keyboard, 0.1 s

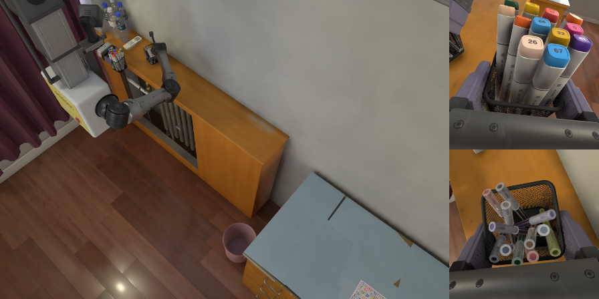R -449 1588 1695, -41 70 59, 81 -1 58, 79. L -669 1567 1623, 81 21 -55, -56 0 -83, 79. Base. Camera 2597, 1 85 52, 100 -1 0

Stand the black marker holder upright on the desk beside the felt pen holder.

R> x6 L> a1 s2 e1 x6
